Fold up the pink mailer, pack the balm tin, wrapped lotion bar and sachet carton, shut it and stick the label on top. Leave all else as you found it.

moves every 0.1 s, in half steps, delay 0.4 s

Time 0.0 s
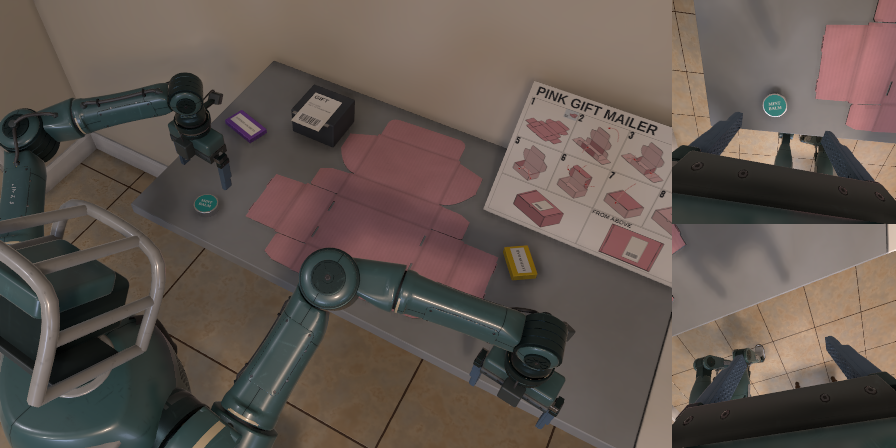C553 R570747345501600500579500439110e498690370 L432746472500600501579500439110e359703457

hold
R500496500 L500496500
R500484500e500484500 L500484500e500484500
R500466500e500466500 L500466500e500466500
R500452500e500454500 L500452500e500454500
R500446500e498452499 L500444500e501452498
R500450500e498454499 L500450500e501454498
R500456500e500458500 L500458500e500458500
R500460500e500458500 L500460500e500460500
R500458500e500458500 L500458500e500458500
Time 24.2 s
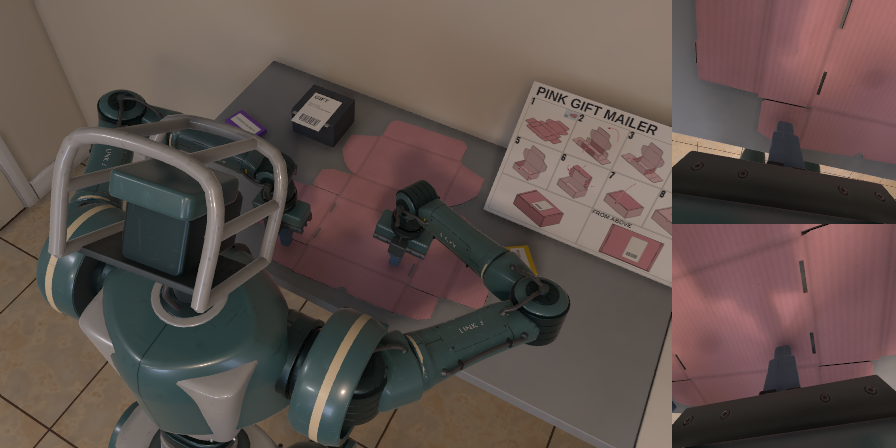C553 R532775433489599505589512456000e576709367 L470770446497600502589504456000e401698465

L503516499
L512508496
L520504491
L523496488
L516486493498500496500
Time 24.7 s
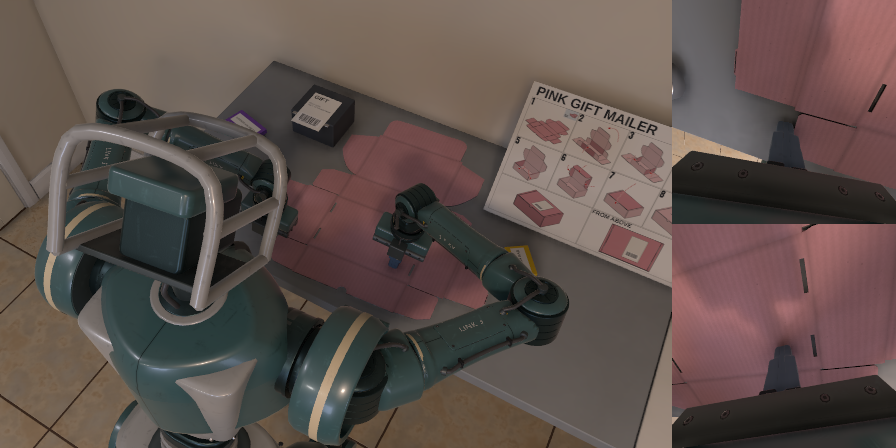C553 R532776433489599506589512456000e575708367 L463776449487599507589514456000e401699465

R498510499 L515474495494500487500
L515464495491500480500
L521460492489500475500
L528458489488500474500
L541462482486500473500
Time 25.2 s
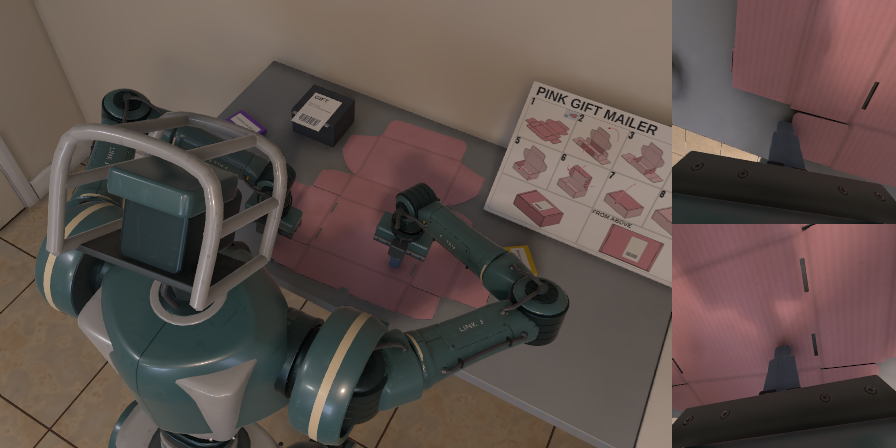C553 R532775433490599506589511456000e576708367 L465774448488599505589513456000e402698465

L554470476486500473500
L568488468487500471500
L575508464488500477500
L575514464491500480500
L573522464494500487500e557518502
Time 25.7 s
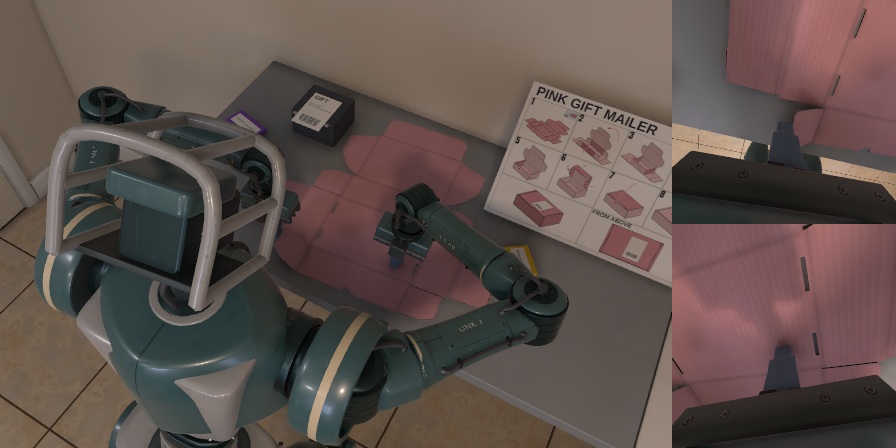C553 R532775433490599506589511456000e575708367 L472763445509599496589490456000e394697464

Re501508498 L559536472
L540542480
L522532490
L508522495
L503512499
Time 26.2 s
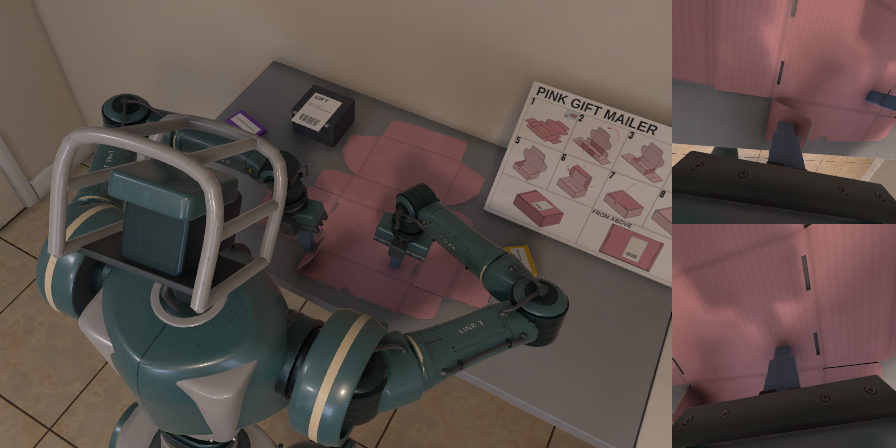C553 R532776433490599506589512456000e576709367 L490769436522597489587475457000e406703465

L503510499
hold
L500504500
hold
hold
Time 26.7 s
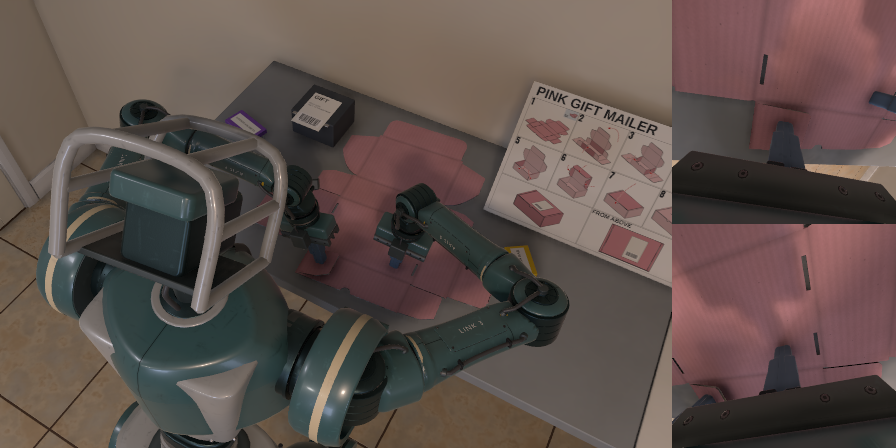C553 R532776433490599506589512456000e576709367 L493774435523597489587475457000e410705464

R519480484496500495500 L524490538503500507500
R540456464493500489500 L543480572506498513500
R559458444493500484500 L545482573509498517500
R564478429493500484500 L527498549509500517500
R567494419491500483500 L512516526505500510500
R564500420490498485500 L504528509
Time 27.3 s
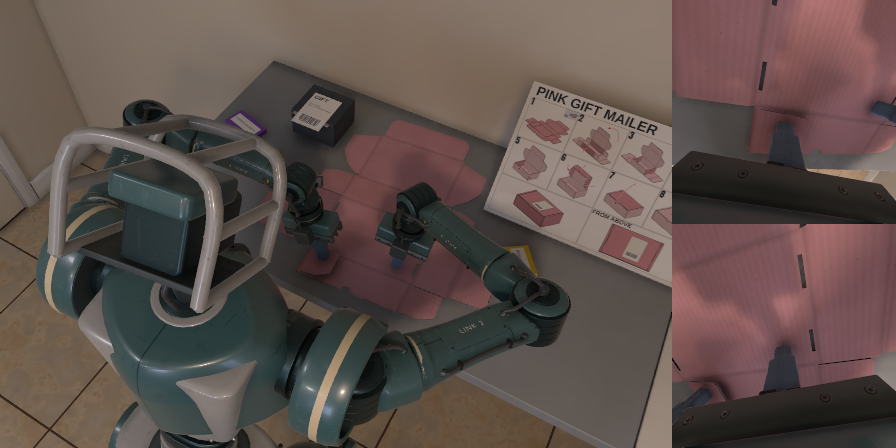C553 R536771430494600503590507456000e577706364 L497772442519598491588479457000e415704464

R560514427490498485500 L499530502
R551528438490500485500 L500522500
R533534461495500490500 L500514500
R513530487
R502522501 L500514500
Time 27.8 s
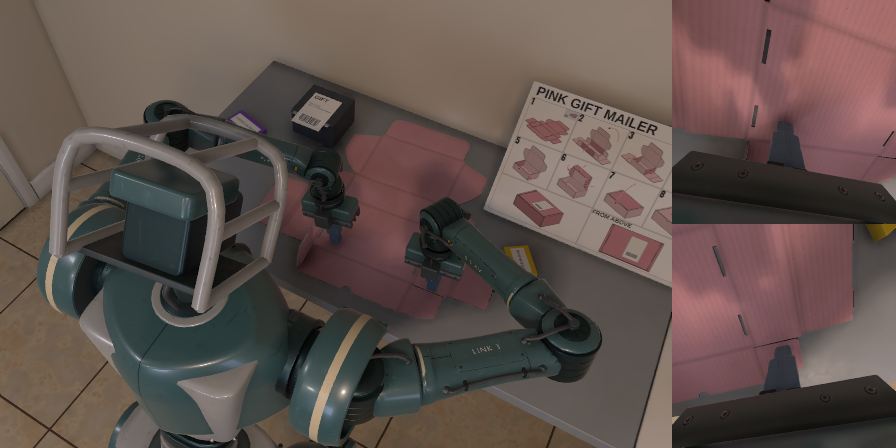C553 R553769411508600497590492457000e582703347 L501775448511599495589488457000e422704463

R501518503
hold
hold
R491504507e499492513
R480502509e497492524
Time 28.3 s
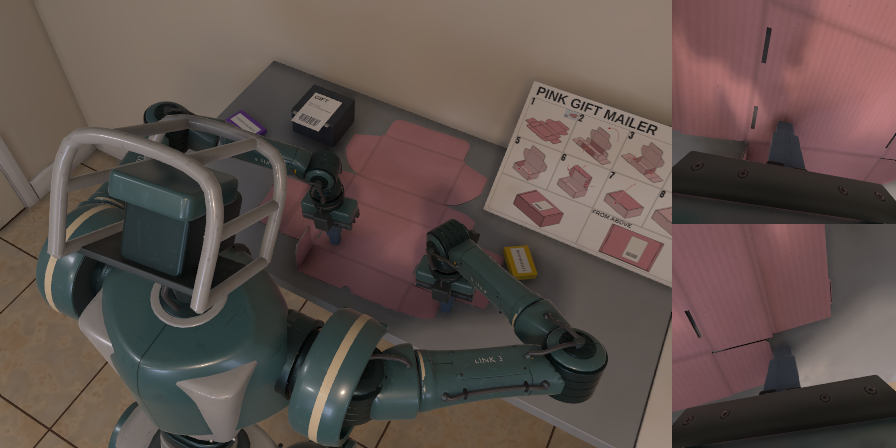C553 R557776406512599494589486457000e582705344 L501776448511599495589488457000e422705463

R479498511500502500500e498498520
R489494507
R491488507502500504500
R491484507503500507500
R490476508506500513500
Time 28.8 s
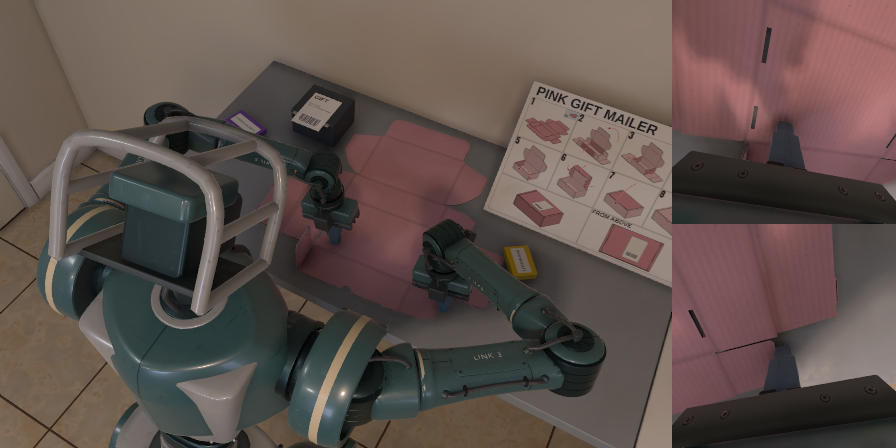C553 R555776406513599494589485456000e582704346 L500775448511599495589488457000e422705463

R488474509509498517500
R490480508
hold
hold
hold
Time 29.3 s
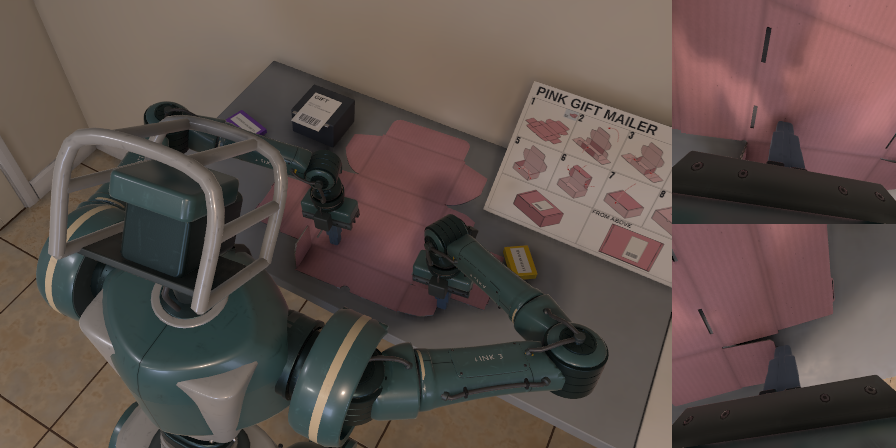C553 R554771407507600496589492456000e582703343 L500776449511599495589488457000e422704463

R485484510505500510500
R473468514511502521500
R459464522514500527500
R448472529513500529500
R432490536513498529500
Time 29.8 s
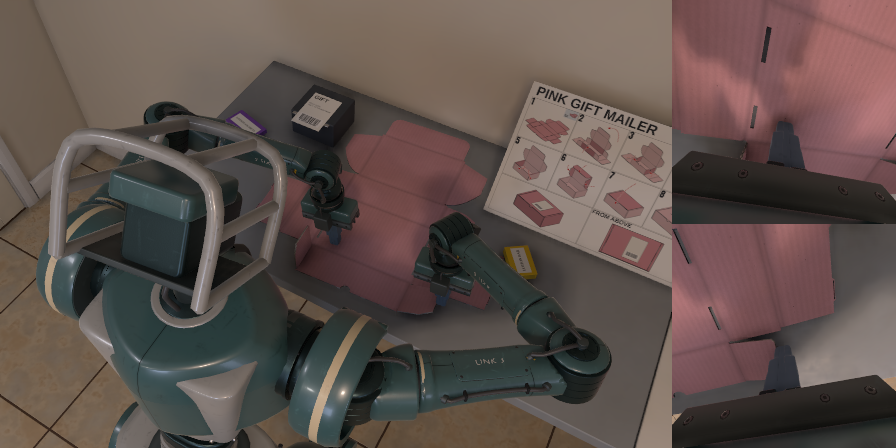C553 R553769407504600498589495455000e583703342 L500776449511599495589488457000e422705463

R421510542512498526500
R424520541510500518500
R429522537506502513500
R442534531503500507500e492514549 L501514498
R462542521e493514535
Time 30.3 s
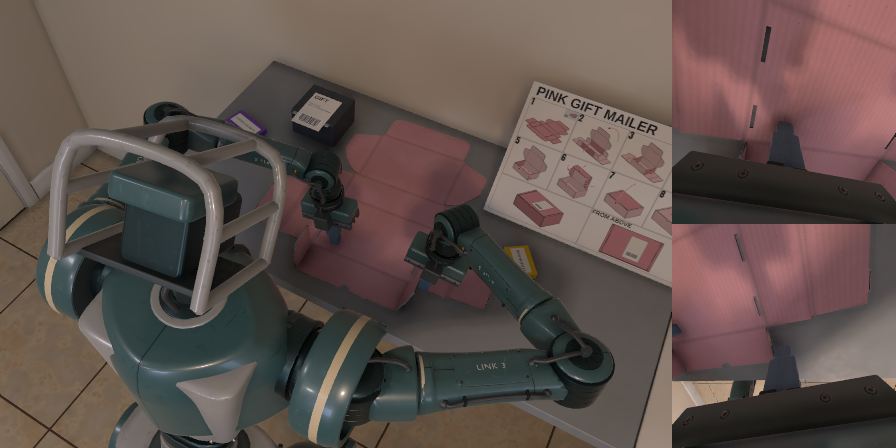C553 R540764414482598509588520456000e582703343 L500776449511599495589488457000e422705463

R481534512e496514519
R492522505e499510506
R498514503e499502506
R502508508e498502508
R517494538497500493500e493496531
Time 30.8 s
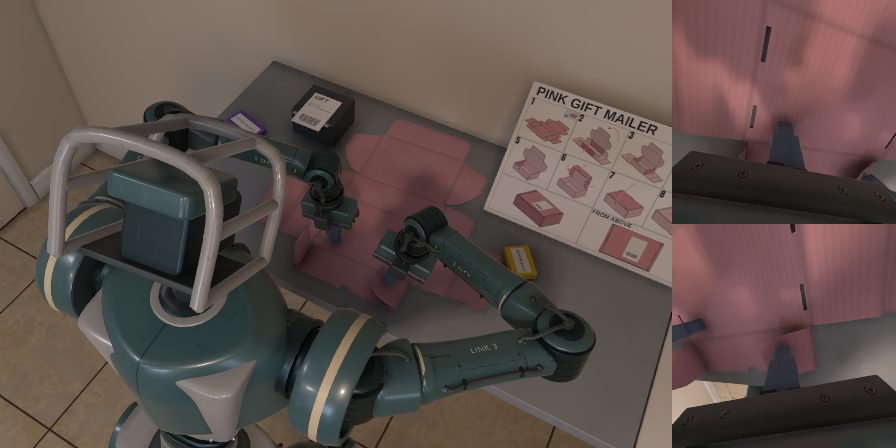C553 R527772420477597511587525457000e581707353 L500776449511599495590488457000e422704462

R539480568494500487500e484488558 L503510502
R564476576491500483500e484482558 L511482521498502496500
R585482565491500483500e486478547 L523456547495502492500
R597488551491500483500e488482535 L535454574495500490500
R601488546493500484500 L543474591496500491500
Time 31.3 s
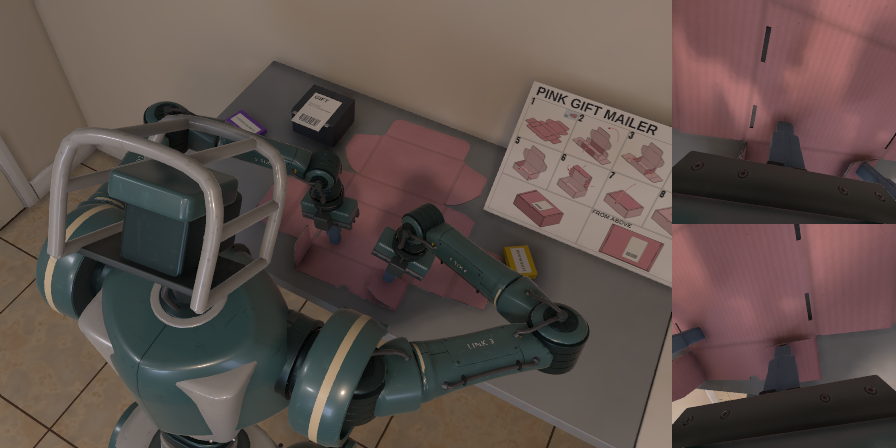C553 R530771427482598510588521456000e579707359 L500775449511599495590488457000e422704462

R603492543491500483500 L547492600496502491500
R603494543491500483500 L550500600496502491500
R597496540493500484500 L545510592496500491500
R592496537493500484500 L541524583498500492500
R585514537493500484500 L529528557500500493500
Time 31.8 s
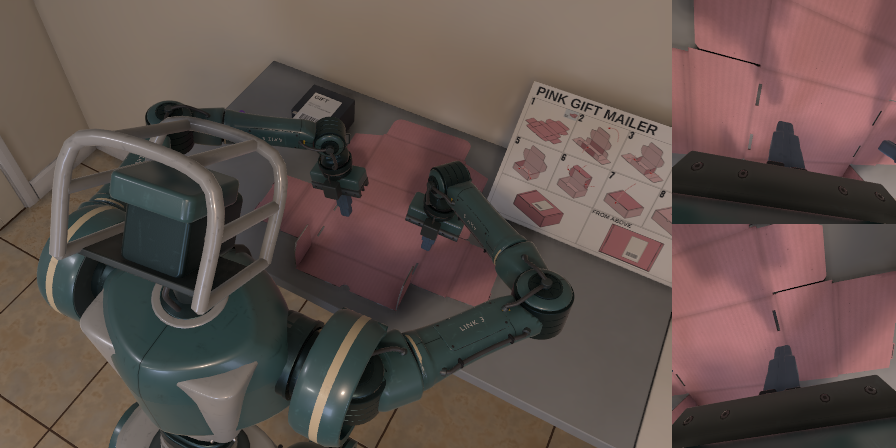C553 R554768441496600502589505455000e575703369 L509768468517598491588480457000e425705462

R575538538493500484500 L513530524
R551546528494500487500 L503522507
R522538513 L500516500
R505526503 L500510500
R500522500 L500508500
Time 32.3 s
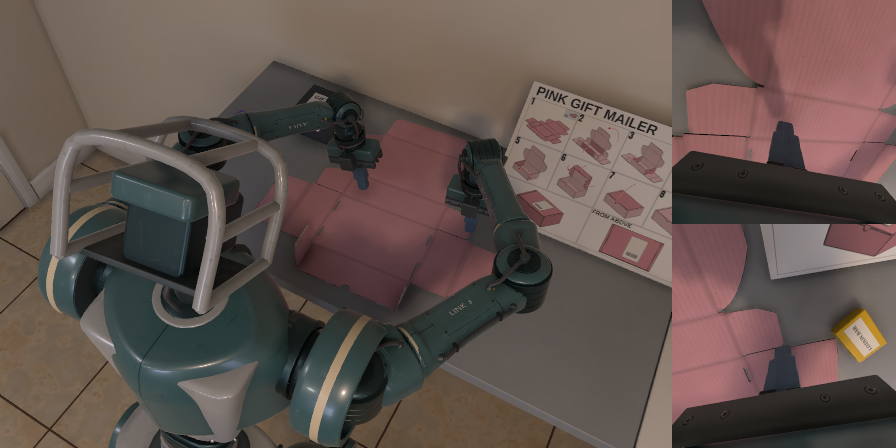C553 R577770452509599495589490456000e568704381 L517773485523597488586474457000e438710456

R500512500 L500510500
L500514500
hold
R500508500500500500500
hold
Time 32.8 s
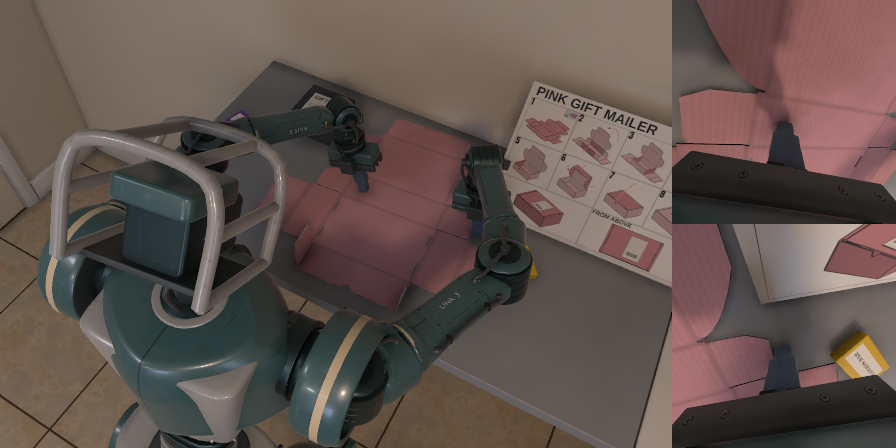C553 R580776453512599494589486456000e565707384 L517775485524597489586474457000e439711455

hold
R490506505 L500514500
R481504512
R480500514
R488494509499502502500
R490488508502500504500
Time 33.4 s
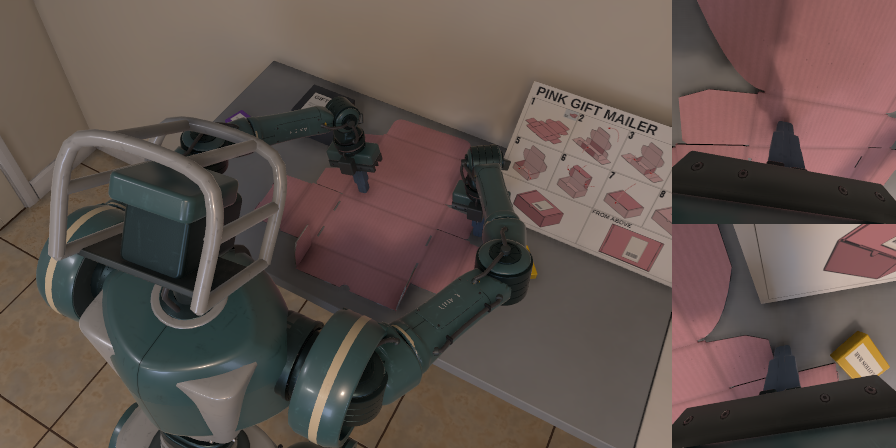C553 R580776453513599494589486456000e566707384 L517775485524597489586474457000e439712455

R490484508503500507500
R488478509507500511500
R485472510509500517500
R478466513511498521500
R475462515512498523500
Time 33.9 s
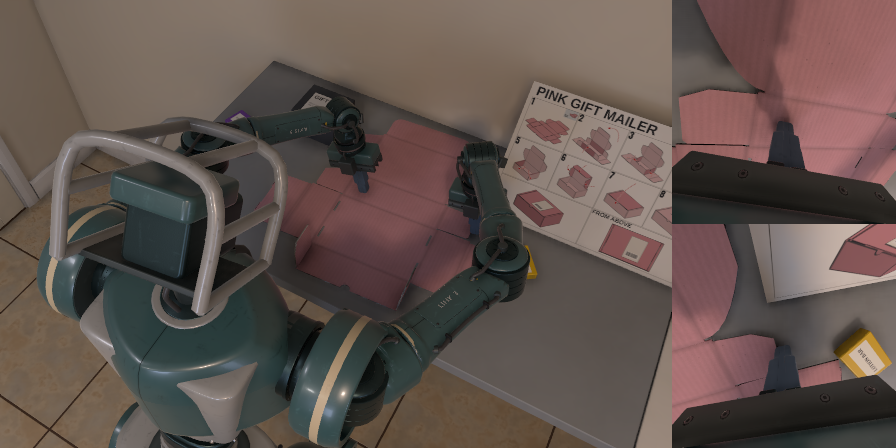C553 R579774454513599494588486455000e565706385 L517775485523597489586474457000e439712455

R459464522514498527500
R446474528514500527500
R432490536514500527500
R424508541511500525500
R427514540509500520500
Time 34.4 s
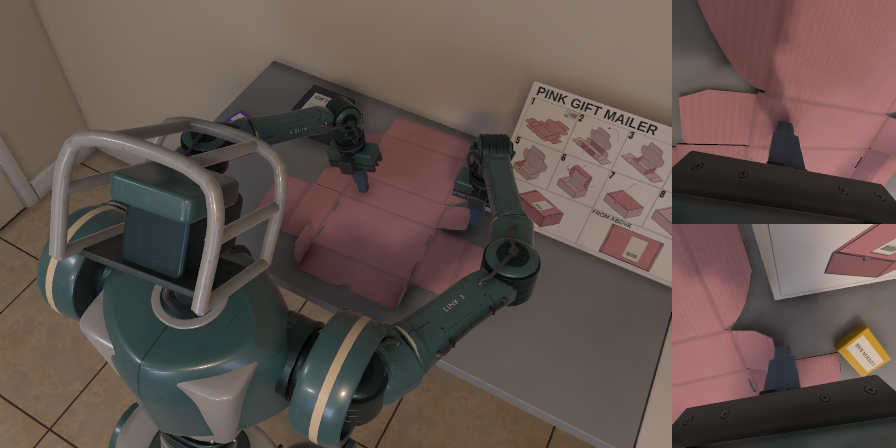C553 R576766456498600501589502454000e568704381 L517775485523597489586474457000e439712455

R429524537506500513500
R442536531
R461544523
R481536512
R491524507
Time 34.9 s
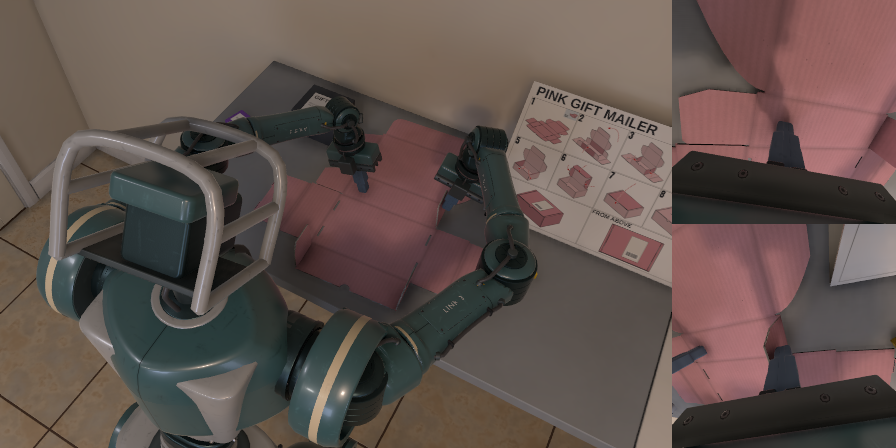C553 R559765464479597511586524456000e565708385 L517775485524597489586474457000e439712455

R498514503
R497510498
R483496466497500493500
R466482433494500487500e544474450 L500510500499502502500
R467484431491500483500e535466461 L481492512504502509500
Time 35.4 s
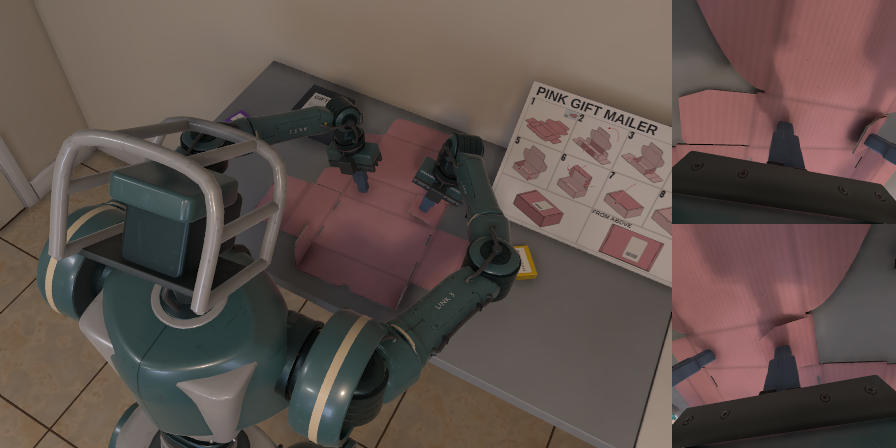C553 R551773468477597512586526456000e562711388 L517775485523597489586474457000e439712455

R477498449490500485500e517480480 L458470524509500520500
R486516473493500489500e504500493 L436464536512500523500
R495526490e498510499 L428472538513500524500
R499532497e496514502 L422490540512500526500
R501526503e496512502 L424498541512500526500
